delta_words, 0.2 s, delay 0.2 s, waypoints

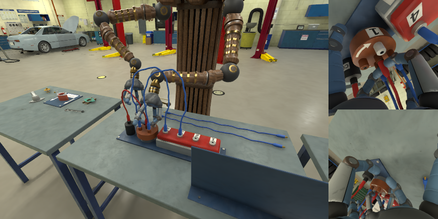R -223 486 898, -7 86 -51, 100 4 -7, 27, tips 0 -23 163, 146 0 157, 0 23 163, -145 0 159. L -110 485 666, -23 78 -58, 92 -1 -39, 10, tips 0 15 162, 120 0 175, -3 -14 160, -120 0 175. Base. Camera 592, -1 51 86, 100 2 0

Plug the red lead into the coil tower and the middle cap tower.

R left 1 tipaway 0 close 1t500500501i501500499m500501499r497500497 L right 3 up 4 away 7 tipaway 1 open 20t500509501i526500483m504490503r469500477 B500500500
